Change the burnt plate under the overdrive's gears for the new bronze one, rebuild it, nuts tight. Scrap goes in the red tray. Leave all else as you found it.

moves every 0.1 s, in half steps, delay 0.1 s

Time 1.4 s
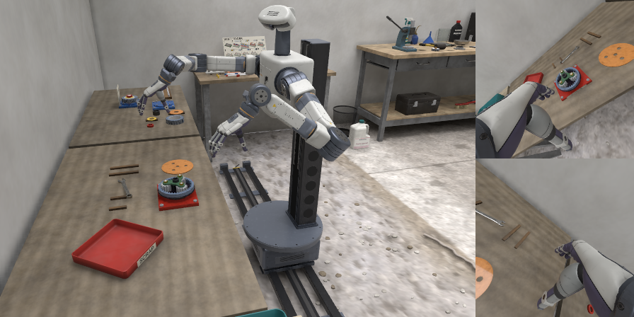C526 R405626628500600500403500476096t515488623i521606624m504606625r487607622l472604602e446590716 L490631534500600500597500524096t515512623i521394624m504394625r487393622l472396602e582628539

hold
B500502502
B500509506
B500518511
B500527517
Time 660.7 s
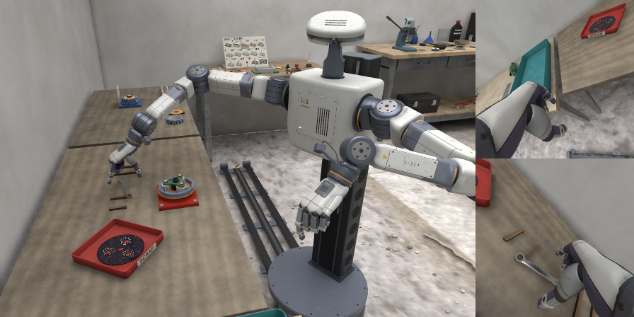C526 R389665546500600500411500455069t515488623i516601625m506544574r490540566l479539560e457589620 L544637427500600500584500554032t515486624i515421626m506457574r491460566l479461560e646605431

R500450500
R500438500
R500442500e505476507
R500460500e503484505
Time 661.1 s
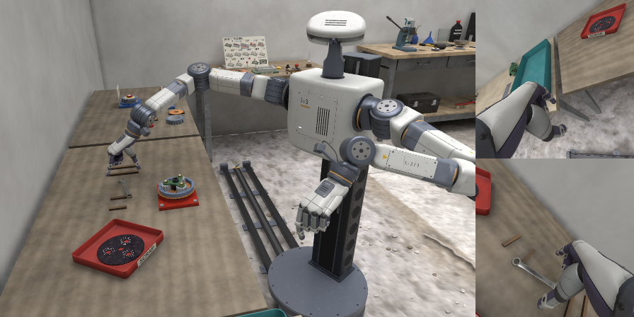C526 R389655546500600500411500455069t515488623i516601625m506544574r490540566l479539560e458587622 L544637427500600500584500554032t515486624i515421626m506457574r491460566l479461560e646605431

R500480500
hold
hold
hold
B500500504
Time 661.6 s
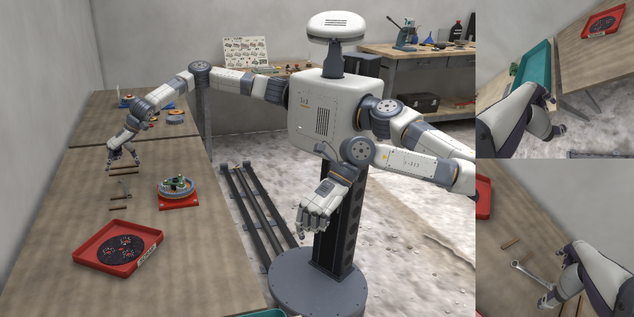C526 R389651546500600500411500455069t515488623i516601625m506544574r490540566l479539560e459585623 L544637427500600500584500554032t515486624i515421626m506457574r491460566l479461560e646605431

B499499516
B499498533
B499498550
B498498561
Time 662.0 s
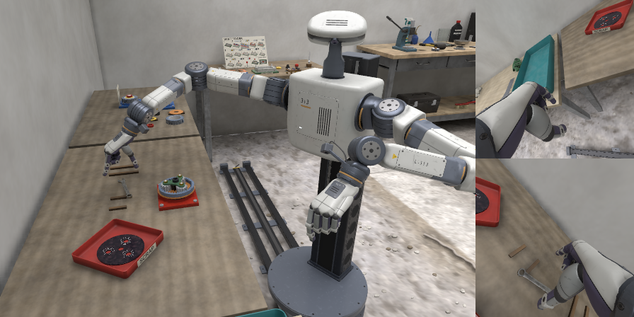C526 R390651534500600500414500449069t515488623i516601625m506544574r490540566l479539560e456585618 L552637426500600500581500559032t515486624i515421626m506457574r491460566l479461560e652605434

B498497565
B499497561
B498498551
B498499535
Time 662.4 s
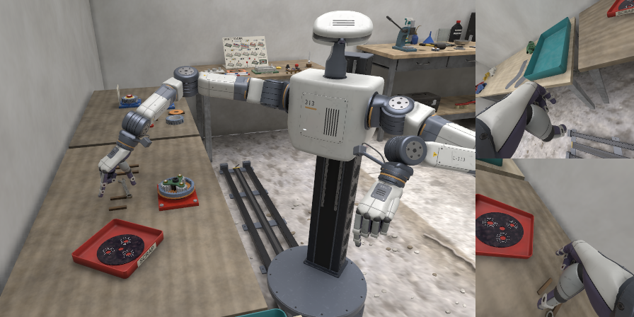C526 R399651500500600500425500434069t515488623i516601625m506544574r490540566l479539560e448585594 L578637422500600500569500573032t515486624i515421626m506457574r491460566l479461560e674605449

B500499516
hold
hold
hold
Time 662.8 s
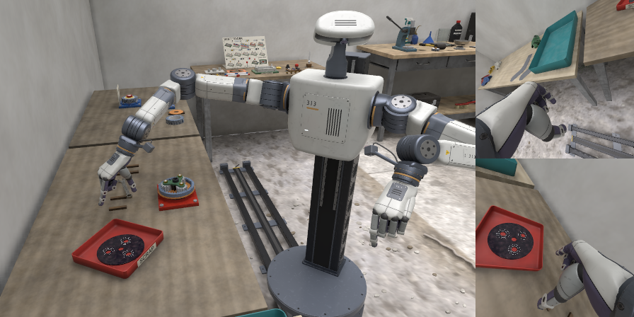C526 R401651492500600500428500431069t515488623i516601625m506544574r490540566l479539560e446585585 L584637422500600500565500576032t515486624i515421626m506457574r491460566l479461560e681605455

hold
hold
hold
hold
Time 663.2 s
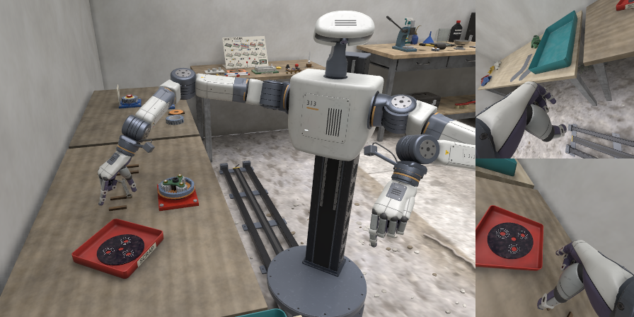C526 R402651492500600500428500431070t515488623i516601625m506544574r490540566l479539560e446585586 L584637422500600500565500576032t515486624i515421626m506457574r491460566l479461560e680605455

hold
hold
hold
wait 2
R499500508t500515501i499490500
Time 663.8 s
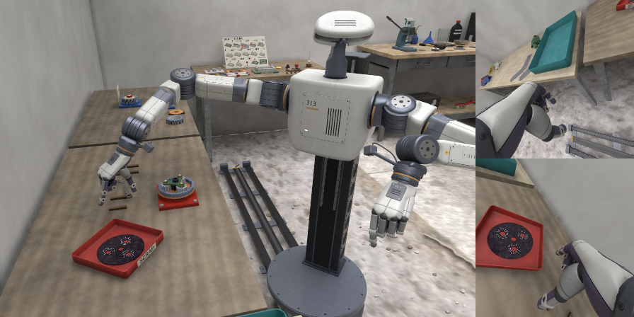C526 R402651492500600500428500431070t515488623i516602625m506544574r490540566l479539560e446585585 L584637422500600500565500576032t515486624i515421626m506457574r491460566l479461560e680605455

R497500516500502500500t500518498i499489500
R493500531500504500500t500516495i500490499
R488502545500506500500t500513487i500490488
R483504562500508500500t501511486i501488483
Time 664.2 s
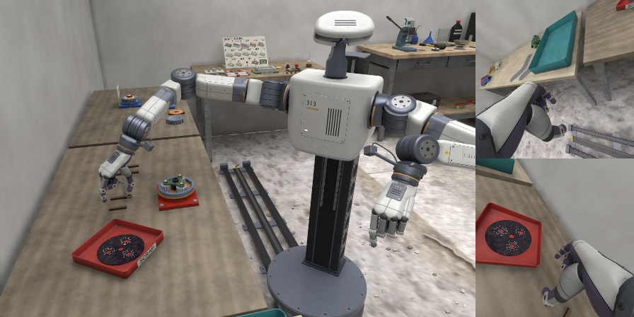C526 R401651496500600500426500432045t515507620i515589625m506544574r490540566l479539560e446585588 L584637422500600500565500576032t515486624i515421626m506457574r491460566l479461560e680605455

R481504574500508500500t501512489i501490485
R479502586500510500500t501512494i501490492
R481502588500510500500t501508498i501490498
R479504590500510500500t501505499i501495499
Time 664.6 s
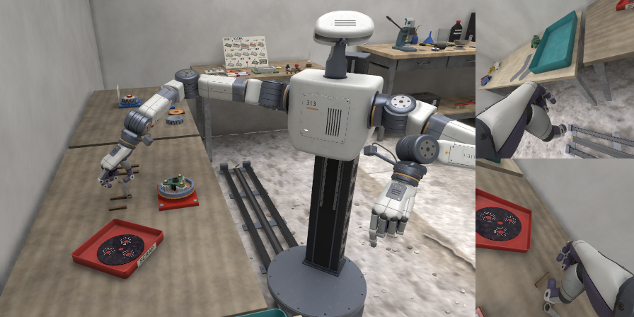C526 R397652511500600500422499437022t516522607i516574608m506544574r490540566l479539560e448588600 L584637422500600500565500576032t515486624i515421626m506457574r491460566l479461560e681605455

R479504590500510500500t501500500i500495500 L498500500
R479502590500510500500t500499500i500497500
R481502588500510500500t500501500
R479506588500510500500t500503500
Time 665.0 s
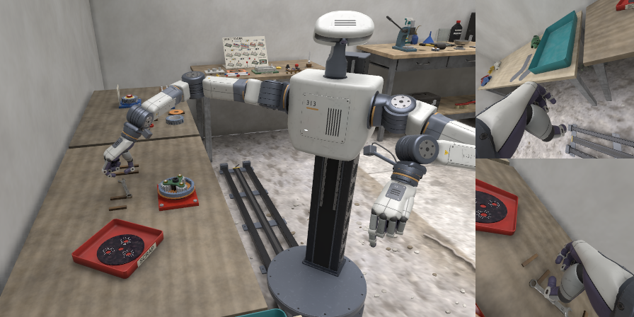C526 R393652529499600500418499442017t517524606i517568608m506544574r490540566l479539560e453593613 L583637422500600500565500576032t515486624i515421626m506457574r491460566l479461560e680605455

R480510584500510500500t500501499i500498499
R484524568502510498500t500502500i500499500
R488540549502510498500t500501500i500498500
R493554527500510500500t500504499i500496499m500500497r500500497l500500498
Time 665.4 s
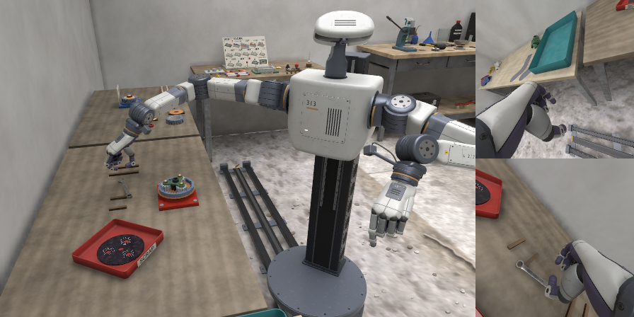C526 R390656544500600500414500448014t517526606i517567607m506544574r490540566l479539560e458597623 L583637422500600500565500576032t515486624i515421626m506457574r491460566l479461560e680605455

R496560511500508500500t500501500i500499500m500500501r499500500l501500500
R500558502500508500500i500501500m500500501r500500501l500500501
R500552500500506500500l500500501
R500538500
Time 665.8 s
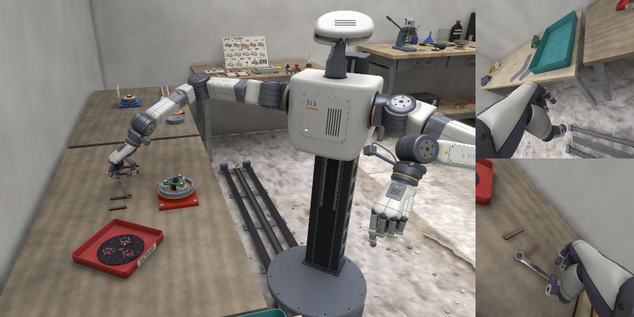C526 R389667546500600500412500453012t517528606i518566607m506543574r490540566l479539560e458597623 L583637422500600500565500576032t515486624i515421626m506457574r491460566l479461560e680605455

R500526500500502500500
hold
R500504500
hold
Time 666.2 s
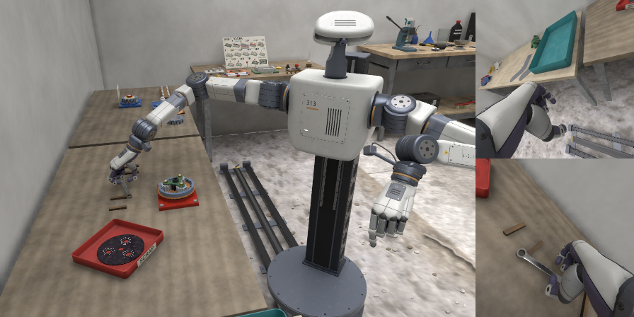C526 R389671546500600500411500454012t517528606i518566607m506544574r490540566l478539560e457597621 L583637422500600500565500576032t515486624i515421626m506457574r491460566l479461560e680605455

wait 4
R500508498500500502500
R503518496
R503524496
R500524498
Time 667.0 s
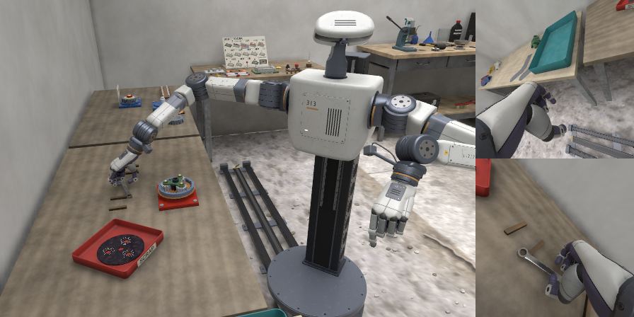C526 R389674546499600500411499454012t517528606i518566607m506544574r490540566l478539560e457597621 L583637422500600500565500576032t515486624i515421626m506457574r491460566l479461560e680605455

R500522498
R500518500
R500510500500502502500
R500504500
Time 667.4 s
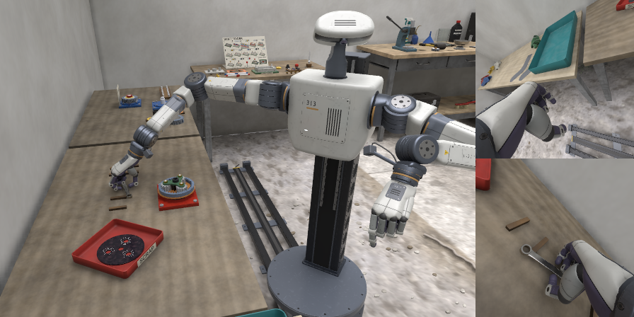C526 R389678546499600500411499455012t517528606i518566607m506544574r490540566l478539560e456596619 L583637422500600500565500576032t515486624i515421626m506457574r491460566l479461560e680605455

R500502500500500500500
R500500500
hold
hold
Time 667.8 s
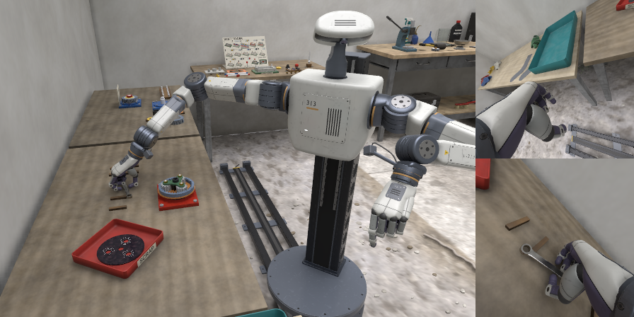C526 R389678545499600500411499455012t517528606i518566607m506544574r490540566l478539560e456596619 L583637422500600500565500576032t515486624i515421626m506457574r491460566l479461560e680605455

hold
Rt500505500i500496500
hold
Ri500496500
Rt501502500i501495500
hold
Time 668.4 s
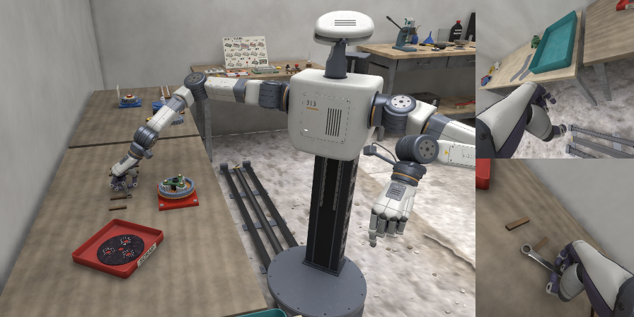C526 R389678545499600500411499455006t517532606i518563608m506543574r490540566l478539560e456596619 L583637422500600500565500576032t515486624i515421626m506457574r491460566l479461560e680605455

Rt500501500i500495500
Rt500497500i500495500
Rt500499500i500499500
Rt500502498i500499498m500500499r500500498l501500499
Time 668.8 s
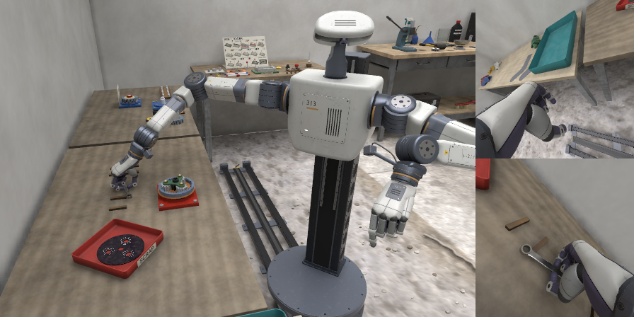C526 R389678545499600500411499455003t517532607i518558608m506543574r490540566l478539560e456596619 L583637422500600500565500576032t515486624i515421626m506457574r491460566l479461560e680605455

Rt501505498i501497498m500500497r500500497l501500497
hold
Rt500503499m500500497r500500497l500500497
Rt500503499i500498500m500500497r500500497
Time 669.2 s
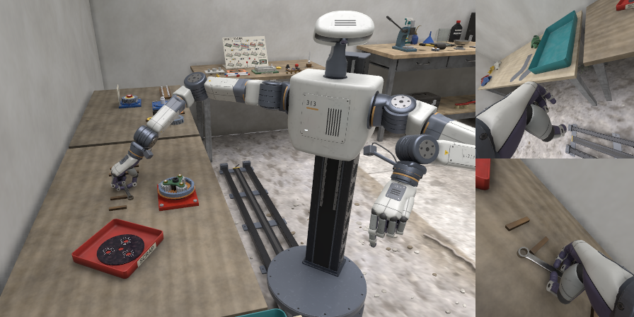C526 R389678546499600500411499455000t518534606i519555606m506544572r490540563l479539557e456596619 L583637422500600500565500576032t515486624i515421626m506457574r491460566l479461560e680605455

Rt500502500m500500497l500500498
Rt500502500i500499500m500500497r500500497l500501498
Rt500502500i500499500m500500497l500501498
Rt500502500i500498500m500500497r499501498l500501498
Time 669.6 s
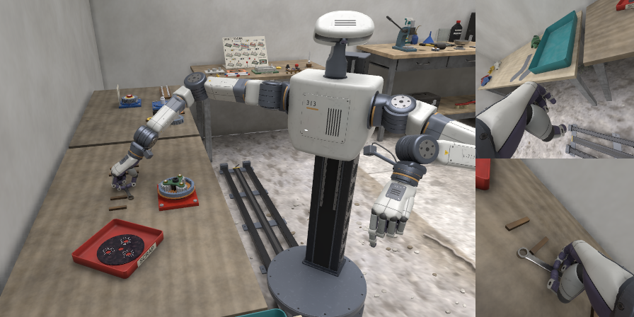C526 R389678545499600500411499455000t518537605i519553606m506544568r491540560l479540555e456596619 L583637422500600500565500576032t515486624i515421626m506457574r491460566l479461560e680605455

Rm500501498
R500500500
R500498500t499497501i499504501m500500502r500500502l500500501
R498494500t499492501i498511501m500498504r501498503 L498500500
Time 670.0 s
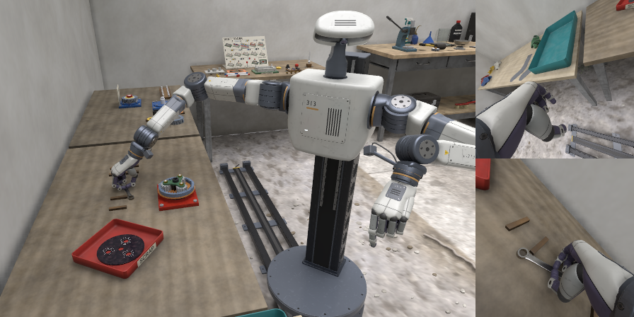C526 R389678545499600500411499455000t518539605i519552606m506544565r490541558l478541553e456596619 L583637422500600500565500576032t515486624i515421626m506457574r491460566l479461560e680605455

R498490500t499490501i498514501m500499507r500499506l501499506
R500488500t500492501m500500506r500500505
R500488500l500499504
R500488500m500501503r500500502
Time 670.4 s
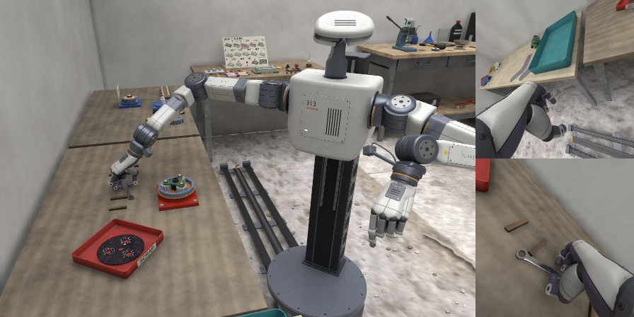C526 R389676546499600500411499455011t517529606i517566607m506543572r490540565l479540558e456596619 L583637422500600500565500576032t515486624i515421626m506457574r491460566l479461560e680606454

R500490500t500499500m500500502r500500501l500500501
R500494500
hold
hold
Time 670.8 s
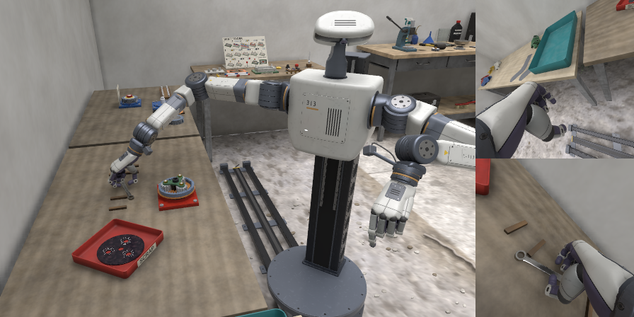C526 R389674546499600500411499455013t517527606i517567607m506543575r490540566l479539560e457597620 L583637422500600500565500576032t515486624i515421626m506457574r491460566l479461560e680606454

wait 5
R502506498500494500500
R502512498500488500500
R502518500500490500500
R500518500
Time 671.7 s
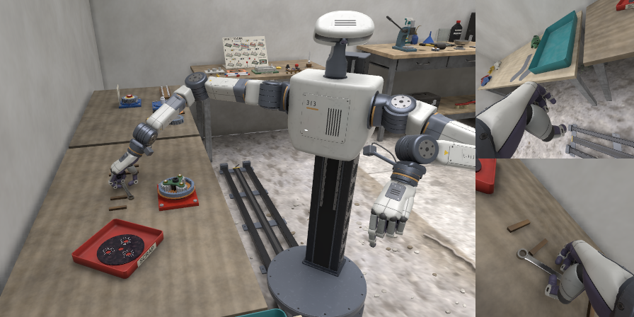C526 R389676545499600500413499450013t517527606i517567607m506543575r490540566l479539560e456597620 L583637422500600500565500576032t515486624i515421626m506457574r491460566l479461560e680606454

R500518500500498500500
R500514500
hold
R500502500
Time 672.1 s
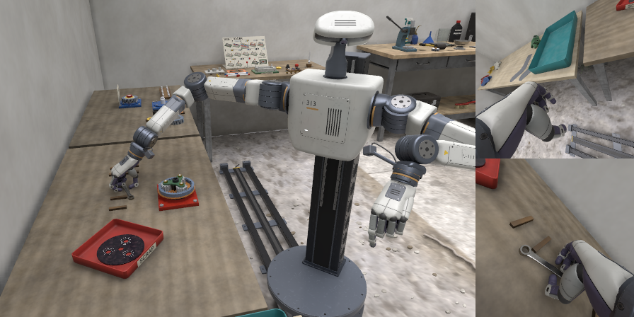C526 R389679545499600500414499449013t517527606i517567607m506543575r490540566l479539560e456596619 L583637422500600500565500576032t515486624i515421626m506457574r491460566l479461560e680606454

hold
R500502500
hold
Ri500500501
L500500500
Rt500505500i500496500
R500504500i500495500
hold
R500504500i500496500
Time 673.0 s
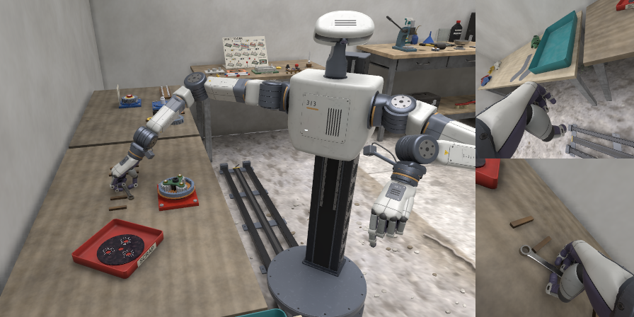C526 R389679545499600499414499449007t517531606i518563607m506543574r490540566l479539560e456596619 L583637422500600500565500576032t515486624i515421626m506457574r491460566l479461560e680606454

Ri500496501
R500506500t500498501i500496501
Rt500496500i500496500
Ri500495500
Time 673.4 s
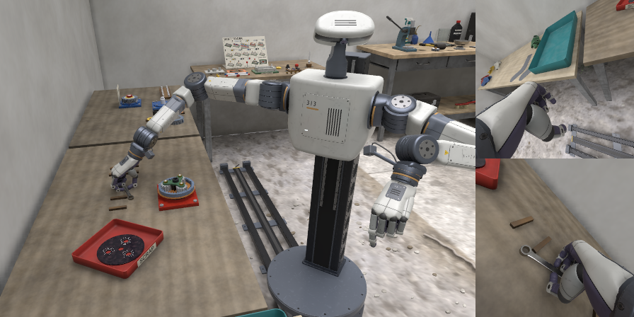C526 R389679545498600499414498449004t517532606i518559608m506543574r490540566l479539560e456596618 L583637422500600500565500576032t515486624i515421626m506457574r491460566l479461560e680606454

hold
Ri500496501
Ri500496501
Ri500496500
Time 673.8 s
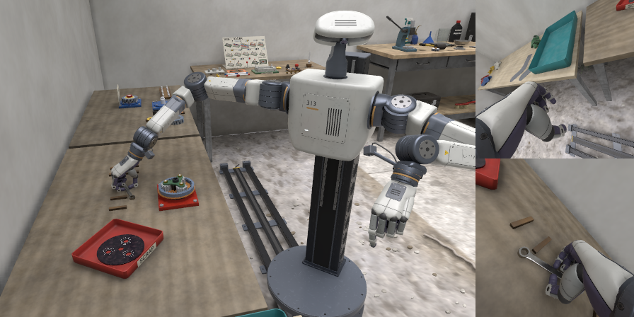C526 R389679545498600499414498449006t517529606i519555608m506543574r490540566l479539560e456596618 L583637422500600500565500576032t515486624i515421626m506457574r491460566l479461560e680606454

Rt500501500i500499500
Rt501504499i501498498m500500497r500500498l500500498
Rr500500497
R500504502t500504499i500497499m500500497r500500497l501500497
R500504502m500500497r500500497
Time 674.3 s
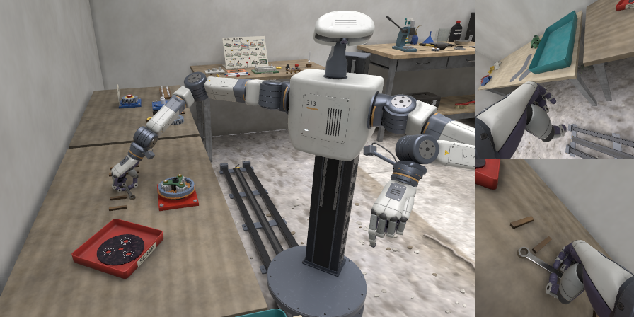C526 R389679545499600499414498449003t518531606i519554607m506543572r490540564l478539558e456596618 L583637422500600500565500576032t515486624i515421626m506457574r491460566l479461560e680606454

Rt500502499m500500497r500500497l501501498
R498506502m500500497r500500497l500500498
hold
Rm500500497r500501498l500500498
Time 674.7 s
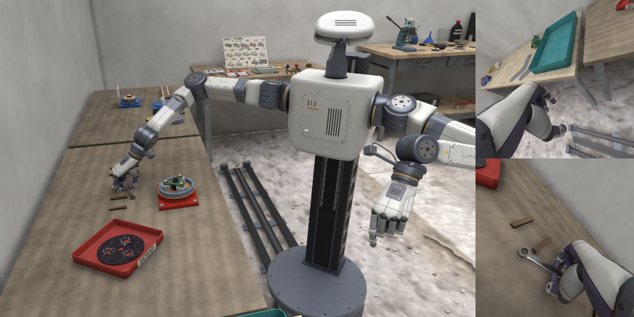C526 R389679545499600499414498449003t518532606i519555608m507543568r490540560l479540555e456596619 L584637422500600500565500576032t515486624i515421626m506457574r491460566l479461560e680606454

hold
hold
R500498500m500501498r500501498l500501499
R500492502
R498480500 L498500500
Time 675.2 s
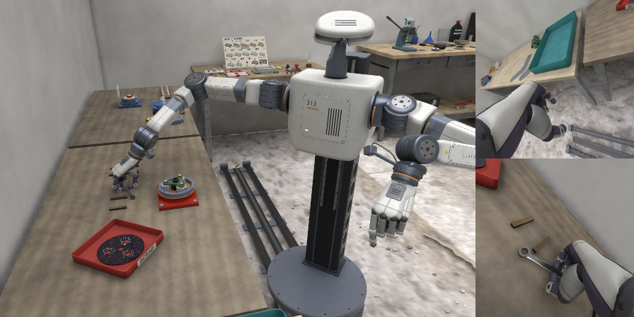C526 R389679545499600500414499449003t518532606i519555608m507544565r490541558l479540553e456596619 L583637422500600500565500576032t515486624i515421626m506457574r491460566l479461560e680606454

R499468496500502500500
R500466474500508500500
R501472449500518500500
R499484423500526500500
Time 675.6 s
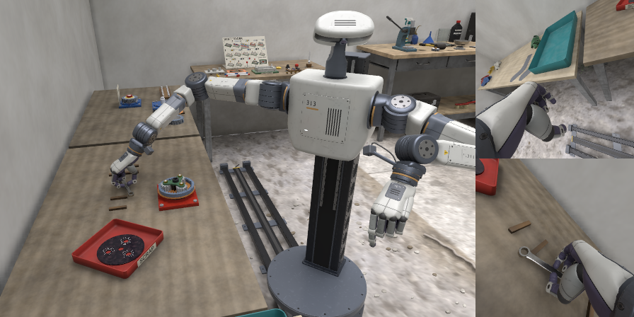C526 R389674544499600500413499451003t518532606i519555608m507544564r490542557l478541553e456596619 L583637422500600500565500576032t515486624i515421626m506457574r491460566l479461560e680606454

R499494409502532500500
R500502407502534500500
R500506417502530500500
R499516447502520500500 L500500500
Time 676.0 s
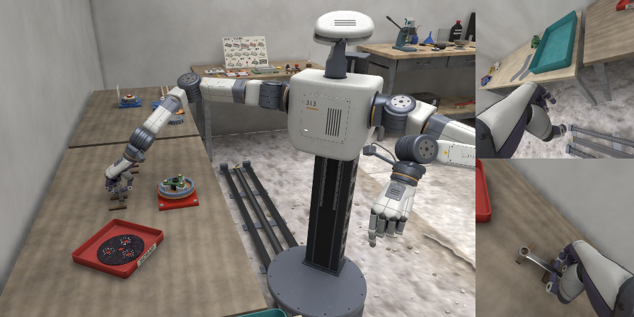C526 R389672527499600500405499469003t518532606i519555608m507544564r490542557l478541553e450594604 L583637422500600500565500576032t515486624i515421626m506457574r491460566l479461560e680606454

R500524476500510502500
R501524496
R500518500
R500508500e497496493
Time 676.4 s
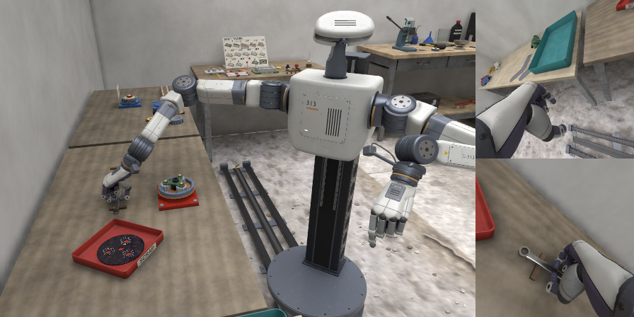C526 R389676520498600501402499479003t518532606i519555608m507544564r490542557l478541553e447594595 L583637422500600500565500576032t515486624i515421626m506457574r491460566l479461560e680606454

hold
hold
R500504500
hold
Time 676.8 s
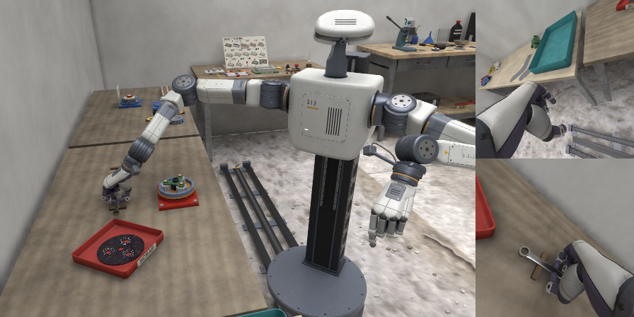C526 R389677520498600500402498479003t518532606i519555608m507544564r490542557l478541553e447594594 L583637422500600500565500576032t515486624i515421626m506457574r491460566l479461560e680605454

Rt499500500i500498499
Rt500500501i500499500
Rt500498500i500502500
Rt500495501i499504500
Rt500492501i499512499m500499502r500500502l500500502
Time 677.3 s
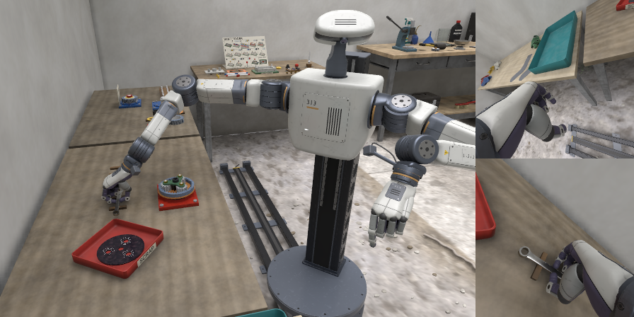C526 R389677520498600500402498479004t517531606i519556608m507544564r490542557l478541553e447594594 L583637422500600500565500576032t515486624i515421626m506457574r491460566l479461560e680605454

Rt500493501i499512499m500499506r500498503l500500503
Rt500500499i499507500m500500506r500499506l500500503
Rt500503499m500500506l500500503
Ri500499500m500500504r500500504
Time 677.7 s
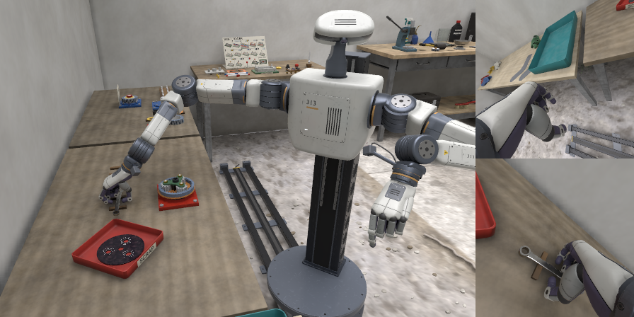C526 R389677520498600501402498478017t517524607i517568607m507543569r490540561l478541555e447594594 L583637422500600500565500576032t515486624i515421626m506457574r491460566l479461560e680605454

Ri500499500m500500503l500500502
Rr500500502
Rl501498502
R500494500
R500486500l500499501
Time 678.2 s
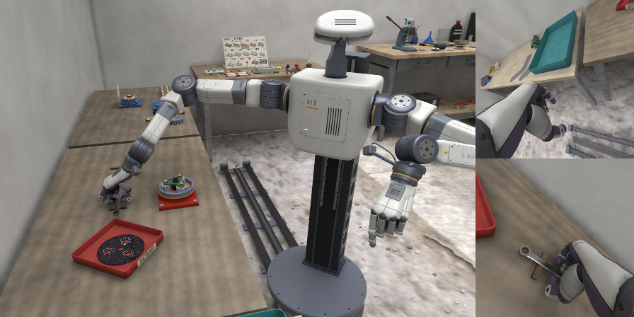C526 R389677520498600501402498478013t517527606i517567608m507544574r490540565l478540558e447594594 L583637422500600500565500576032t515486624i515421626m506457574r491460566l479461560e680605454

R500468500
R500450500
R500446500l501500500
R500458500
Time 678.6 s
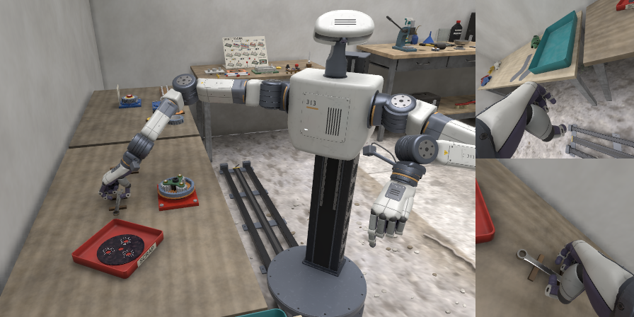C526 R389671520498600501402498478013t517527606i517567608m507544574r490540566l478539559e447593596 L583637422500600500565500576032t515486624i515421626m506457574r491460566l479461560e680605454

R500478500
R498490500
hold
R500500500
